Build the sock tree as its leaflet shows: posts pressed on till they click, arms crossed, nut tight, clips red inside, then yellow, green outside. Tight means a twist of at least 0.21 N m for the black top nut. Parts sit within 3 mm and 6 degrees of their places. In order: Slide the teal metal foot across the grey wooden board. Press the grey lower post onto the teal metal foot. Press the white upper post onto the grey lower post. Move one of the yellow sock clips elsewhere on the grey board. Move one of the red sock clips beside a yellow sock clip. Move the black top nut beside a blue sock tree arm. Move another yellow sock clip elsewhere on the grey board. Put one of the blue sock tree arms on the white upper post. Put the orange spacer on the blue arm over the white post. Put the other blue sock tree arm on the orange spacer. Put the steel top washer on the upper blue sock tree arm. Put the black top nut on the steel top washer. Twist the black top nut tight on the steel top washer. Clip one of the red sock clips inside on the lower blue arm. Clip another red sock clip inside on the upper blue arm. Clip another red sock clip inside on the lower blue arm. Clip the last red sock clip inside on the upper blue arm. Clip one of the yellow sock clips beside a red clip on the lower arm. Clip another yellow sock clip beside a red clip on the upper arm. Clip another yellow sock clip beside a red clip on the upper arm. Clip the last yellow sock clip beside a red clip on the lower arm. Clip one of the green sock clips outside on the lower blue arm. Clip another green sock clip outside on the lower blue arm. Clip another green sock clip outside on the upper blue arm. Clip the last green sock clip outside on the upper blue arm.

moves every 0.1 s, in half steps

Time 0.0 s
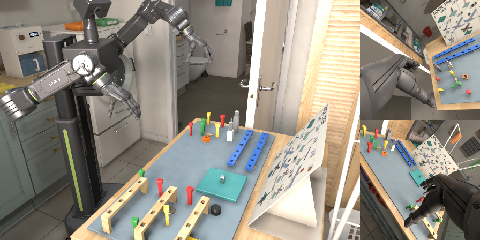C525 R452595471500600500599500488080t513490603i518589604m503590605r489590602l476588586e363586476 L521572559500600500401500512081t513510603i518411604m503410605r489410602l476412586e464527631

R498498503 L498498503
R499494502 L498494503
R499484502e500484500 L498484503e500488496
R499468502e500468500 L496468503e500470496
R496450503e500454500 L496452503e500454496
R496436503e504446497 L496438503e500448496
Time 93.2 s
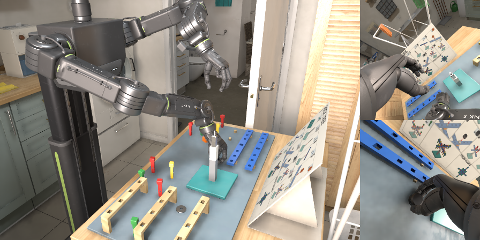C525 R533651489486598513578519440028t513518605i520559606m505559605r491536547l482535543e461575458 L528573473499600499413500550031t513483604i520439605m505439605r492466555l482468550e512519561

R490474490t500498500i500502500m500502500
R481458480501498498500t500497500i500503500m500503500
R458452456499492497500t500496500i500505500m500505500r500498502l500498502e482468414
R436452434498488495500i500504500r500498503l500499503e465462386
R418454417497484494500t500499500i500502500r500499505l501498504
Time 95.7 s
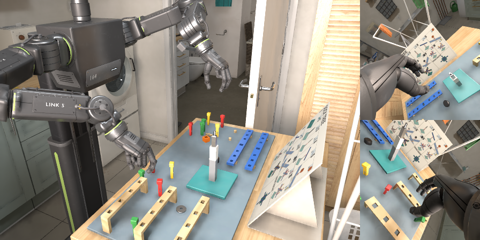C525 R470615423501600501598500479038t513514605i520565606m505565605r491534556l482533550e380549401 L528573472499600499413500550031t513483604i520439605m505439605r492466555l482468550e512519561

hold
hold
L498496503
R499496502e503504499 Le498508499
Re500510500 Le497512501
Re497518501 Le496518500
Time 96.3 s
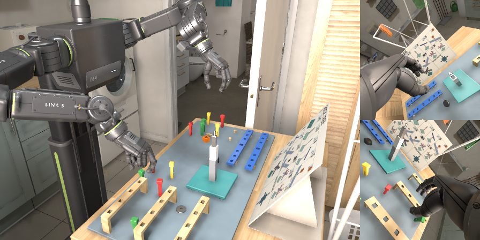C525 R470615423501600501598500479038t513514605i520565606m505565605r491534556l482533550e379550401 L528573472499600499413500550031t513483604i520439605m505439605r492466555l482468550e512520561

Re496524500 Le496520500
Re496528500 Le494524499
Re495534502 Le493526501
Re495538502 Le491528500
Re495540502 Le491532500
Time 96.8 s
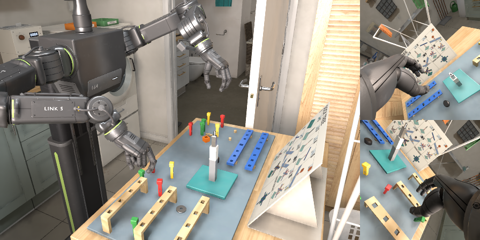C525 R470615422501600501598500479038t513514605i520565606m505565605r491534556l482533550e377556401 L528573472499600499413500550031t513483604i520439605m505439605r492466555l482468550e511524561

Re496542500 Le491534500
Re497544501 Le492536498
Re497542501 Le490534497
Re500544500 Le490534497
Re500542500 Le490534497
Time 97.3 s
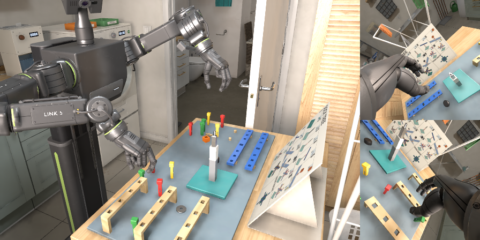C525 R470615422501600501598500479038t513514605i520565606m505565605r491534556l482533550e376564402 L528573472499600499413500550031t513483604i520439605m505439605r492466555l482468550e509531561

Re500542500 Le491534495
Re503538499 Le490534494
R498500503e503540499 Le490534494
Re504540500 Le488534493
Re504536500 Le490530494
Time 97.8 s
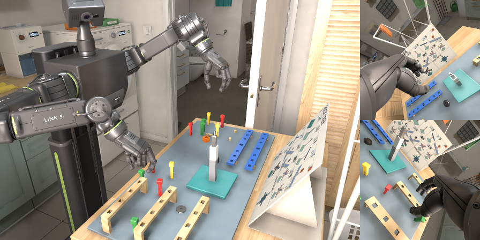C525 R470615423501600501598500479038t513514605i520565606m505565605r491534556l482533550e376573402 L528573472499600499413500550031t513483604i520439605m505439605r492466555l482468550e506538561

Re505528498 L498500503e492526493
Re505522498 Le494520494
hold
hold
hold
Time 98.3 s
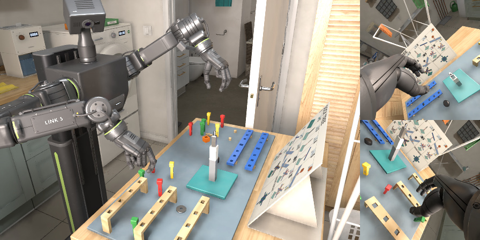C525 R470615423501600501598500479038t513514605i520565606m505565605r491534556l482533550e376577402 L528573472499600499413500550031t513483604i520439605m505439605r492466555l482468550e505541560

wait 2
Rt500496501i499505501m500494497
Rt500487501i497514501m499479485
Rt500480499i494520499m500475472
Rt500480498i495518497m501480463
Ri496510497m501491476
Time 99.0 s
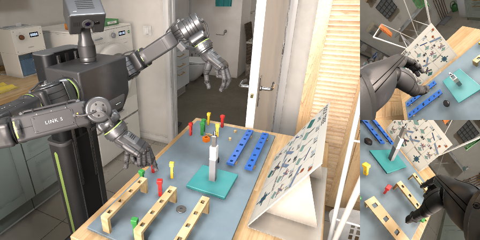C525 R470615423500600501598500479057t513493604i515587605m505537571r491534556l482533550e376577402 L528573472499600499413500550031t513483604i520439605m505439605r492466555l482468550e505541560

Rm501498487
Rm500500495
hold
hold
R513506493496492500500t500509501i499495500
R527514481490482497500t500514501i499490500
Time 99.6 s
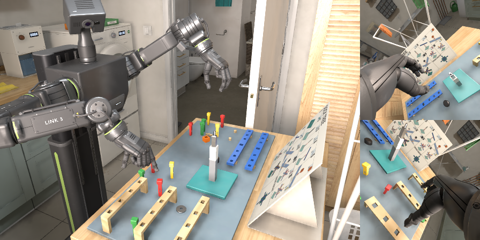C525 R471615422501600500598500480057t513491604i513585605m505537563r491534556l482533550e376577402 L528573472499600499413500550031t513483604i520439605m505439605r492466555l482468550e505541560

R545522465487472495500t500515501i500489500
R557528456483464493500t500513500i500492499
R565532449482460492500t500513500i500492499
R570534445482456492500t500512500i500488500
R571534443480456491500t500505500i500489500
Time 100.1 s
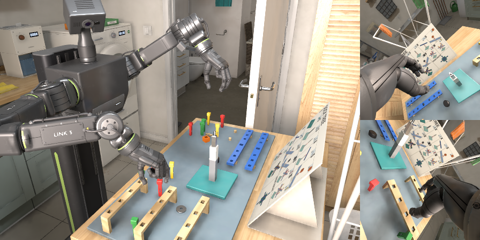C525 R482621413505599491600495504026t513513605i513568605m505537563r491534556l482533550e383578401 L528573472499600499413500550031t513483604i520439605m505439605r492466555l482468550e505541560

R571534443480456491500t500502500i500495500
R570534445478456490500t500502500i500497500
R570534445480456491500t500503500i500498500
R571534443480456491500i500495499m500500499r500500499l501500499
R571534443480456491500i500499500m500501500r500500499l501500500
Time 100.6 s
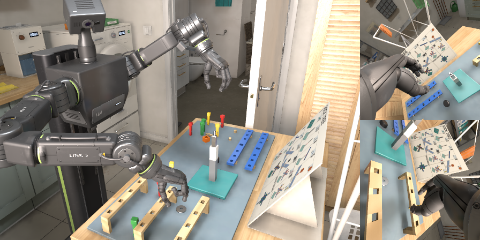C525 R497628400515597481593493536018t513517605i513561605m505536562r491534556l482533550e396580400 L528573472499600499413500550031t513483604i520439605m505439605r492466555l482468550e505541560

R568536444480456491500t500504500i500497500m500501500
R568534444478456490500t499500500i500501501m500500501r500500501e584530513
R568536444478456490500t500499500e592534519
R567536446478456490500i500501500
R561540452480456491500
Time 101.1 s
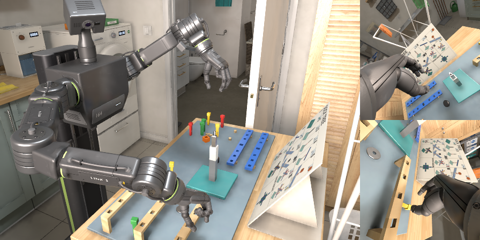C525 R512636388527593474577495564018t513518605i513561606m505537563r491534556l482533550e413587403 L528573472499600499413500550031t513483604i520439605m505439605r492466555l482468550e505541560

R553544459482458492500
R535546474484464491500r500500499
R518544487488472493500
R505532498491482495500
hold
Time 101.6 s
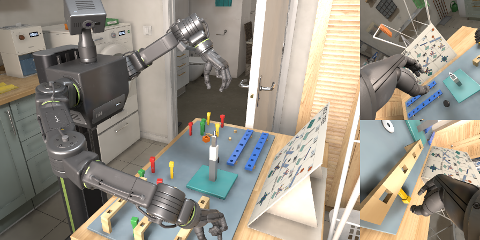C525 R519645382538589473559499581018t513518605i513560605m505537563r492534555l482532550e427594410 L528573472499600499413500550031t513483604i520439605m505439605r492466555l482468550e505541560

hold
hold
hold
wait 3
R499496506
hold
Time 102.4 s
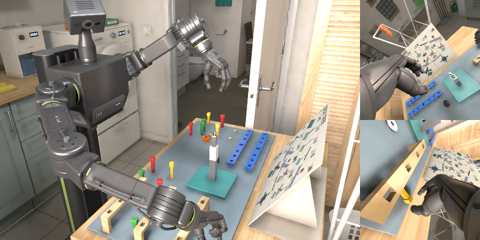C525 R520646382539588473558500582018t513518605i513560605m505537563r492534555l482532550e428595410 L528573472499600499413500550031t513483604i520439605m505439605r492466555l482468550e505541560

hold
hold
R497512501
R498524499499500502500
R498532499
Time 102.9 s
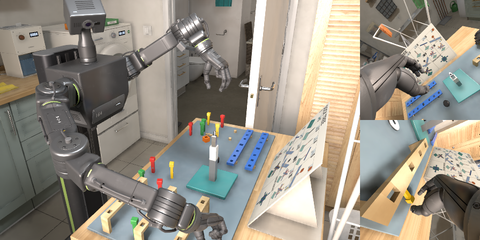C525 R520648382539588473557500582018t513518605i513560605m505537563r492534555l482532550e428596410 L528573472499600499413500550031t513483604i520439605m505439605r492466555l482468550e505541560

R497530501
R496520503
hold
hold
hold
R498498503t500503500i500497500
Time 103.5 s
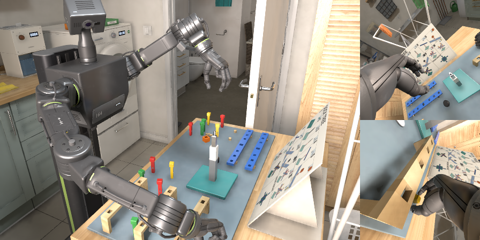C525 R519652381538588473558500582018t513518605i513560605m505537563r492534555l482532550e430598412 L528573472499600499413500550031t513483604i520439605m505439605r492466555l482468550e505541560

R498500503t500505500i500495500
Rt500505500
Rt500505500i500495500
R498498503t500504500i500495500
Rt500504500i500495500
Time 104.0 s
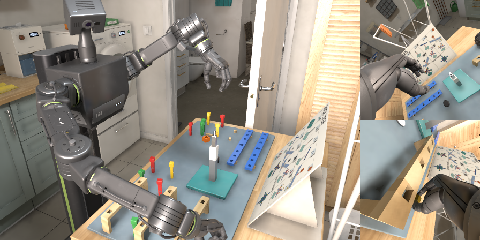C525 R519652381538588473558500582008t513524605i513554606m505536563r492534555l482532550e430598412 L528573472499600499413500550031t513483604i520439605m505439605r492466555l482468550e505541560

Rt500504500i500495500
R498494503t500505500
R498476503t500504499i501495499m500500499
R498452503500498500500t501508497i502491497m500500498r500500498l500500498
R497424505500496500500t501512496i502487495m500500497
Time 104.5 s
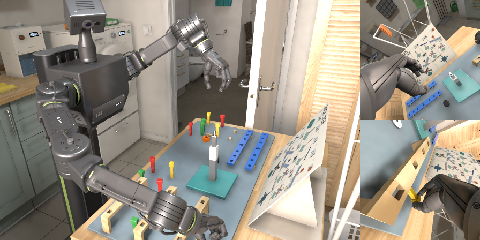C525 R520648381538588473557500582004t513526605i514551606m505537561r492534554l482533549e429597411 L528573472499600499413500550031t513483604i520439605m505439605r492466555l482468550e505541560

R497410514500492500500m500500497r500500497l501500498e489456487
R490420547500488500500t501513496i502488496m500500497l501500498e467460477
R484442587500482500500m500500497r500500498e451470473
R478462618500480500500r500500498l500500498e442478472
R476474633500478500500m500500497r500500498l500500498e450486479
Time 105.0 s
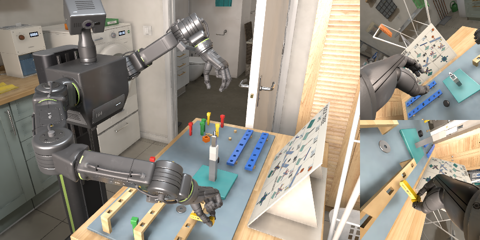C525 R517635395541588476549501587004t513527604i514550606m505537557r492534551l483533546e421589406 L528573472499600499413500550031t513483604i520439605m505439605r492466555l482468550e505541560

R475480639502478501500e460486485
R475484639503478499500m500500498r500500498l500501498e472486489
R475484639503478499500t502513496m500500498r500500498e483488493
R475484639502478501500
R475482639502478501500
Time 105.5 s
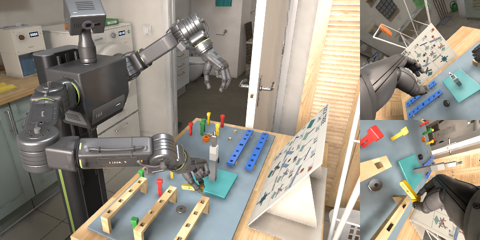C525 R513631423544588482535501594004t513527604i514550606m505537554r492534549l482534544e414586403 L528573472499600499413500550031t513483604i520439605m505439605r492466555l482468550e505542560

R475484639502478501500m500501499r500501499l500501499
R477484640502478501500
R478484639502478501500e527490508
R478482639502478501500e534482510
R476484638502478501500t503513496r500501499l500501500
